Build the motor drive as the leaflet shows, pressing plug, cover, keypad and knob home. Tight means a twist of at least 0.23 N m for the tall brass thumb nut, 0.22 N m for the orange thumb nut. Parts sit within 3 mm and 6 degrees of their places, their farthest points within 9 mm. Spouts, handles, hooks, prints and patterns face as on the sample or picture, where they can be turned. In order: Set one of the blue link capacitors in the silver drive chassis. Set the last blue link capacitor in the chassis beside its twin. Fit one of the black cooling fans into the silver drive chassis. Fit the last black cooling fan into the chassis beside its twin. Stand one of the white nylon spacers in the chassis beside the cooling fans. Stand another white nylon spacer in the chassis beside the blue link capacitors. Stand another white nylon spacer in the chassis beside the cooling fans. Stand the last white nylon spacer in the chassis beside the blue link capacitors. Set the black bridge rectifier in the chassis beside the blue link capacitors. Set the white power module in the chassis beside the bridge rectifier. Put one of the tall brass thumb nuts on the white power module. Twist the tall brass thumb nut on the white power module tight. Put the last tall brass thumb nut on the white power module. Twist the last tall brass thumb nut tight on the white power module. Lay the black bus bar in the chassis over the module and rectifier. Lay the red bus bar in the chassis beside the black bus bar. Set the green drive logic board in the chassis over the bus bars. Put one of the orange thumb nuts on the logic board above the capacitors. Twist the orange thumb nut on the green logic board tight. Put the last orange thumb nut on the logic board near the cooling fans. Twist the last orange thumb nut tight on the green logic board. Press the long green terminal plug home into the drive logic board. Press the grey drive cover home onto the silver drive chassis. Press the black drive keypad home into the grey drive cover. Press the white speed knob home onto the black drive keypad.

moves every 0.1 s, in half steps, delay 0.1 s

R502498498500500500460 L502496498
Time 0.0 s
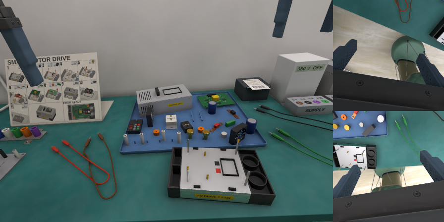C533 R574519352500600500599500517110e692485312 L436521304500600500599500517110e394482186

R498498506500500500460
R491496519500500500460
R478512535500500500460
R465540552500500500477e456514539
R458562565e449520547
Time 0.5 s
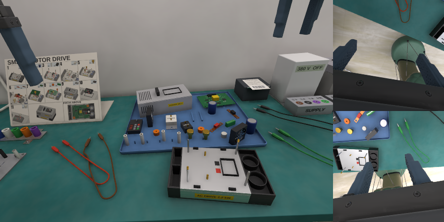C533 R570521358501600500599500517049e689486315 L436521304500600500599500517110e394482186

R458570569e449528551 L504498498
R460572564e449530549
R462574562502500502500e449534547
R461574560e447536547
R462578562e445540547
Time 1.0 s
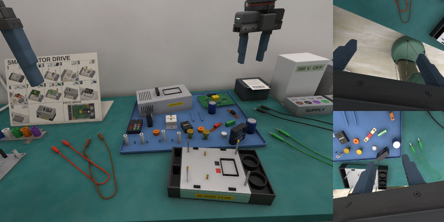C533 R557544378500600500599500517048e673494328 L436521304500600500599500517110e394482186

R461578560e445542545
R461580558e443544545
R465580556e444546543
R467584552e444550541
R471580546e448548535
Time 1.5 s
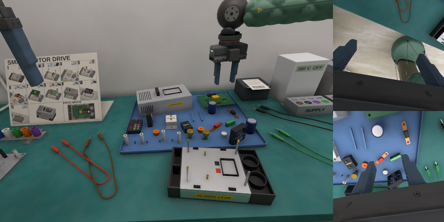C533 R546567395500600500599500517048e660505339 L436521304500600500599500517110e394481186

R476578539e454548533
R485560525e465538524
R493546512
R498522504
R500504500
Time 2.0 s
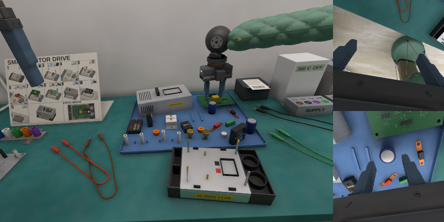C533 R542583402500600500599500517048e654512344 L436521304500600500599500517110e394482185

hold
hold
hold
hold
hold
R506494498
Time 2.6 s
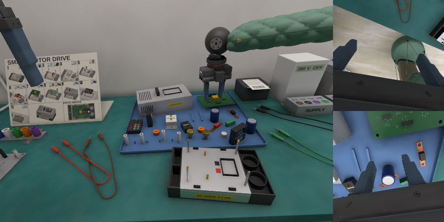C533 R541583402500600500599500517048e654512344 L436521304500600500599500517110e394482185

hold
hold
hold
R502486492
R501478482
R498482460
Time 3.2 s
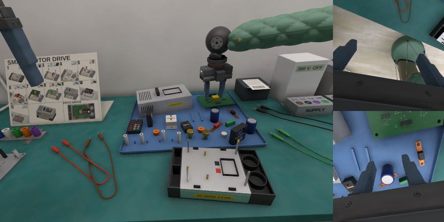C533 R542582401500600500599500517048e654512343 L436521304500600500599500517110e394482185

R497498442
R499514442e504502500
R499524452e500506502
R498524468e496512506
R499522482e492516508
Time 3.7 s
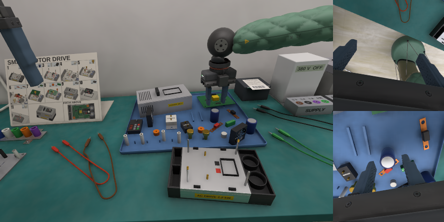C533 R541584387500600501599500517048e658510342 L436521304500600500599500517110e394481185

R502522492e490516509
R502522496
R502520498
R502520498
R502516498
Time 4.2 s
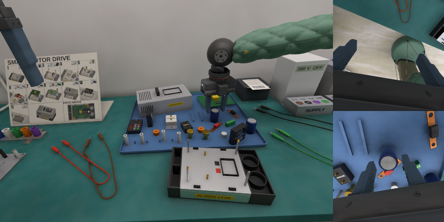C533 R541591386500600500599500517048e658513343 L436521304500600500599500517110e394481185

R502512498
hold
R502500500
R502498500500500502460
R502498498500500502460
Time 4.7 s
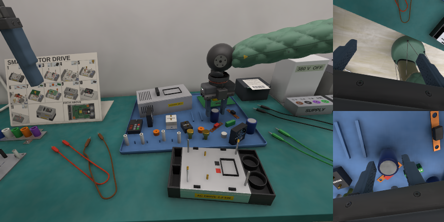C533 R540593386500600500599500517048e658514343 L436521304500600500599500517110e394481185

R504498498500500500460
hold
L502496498
hold
hold
R502498498500500500460
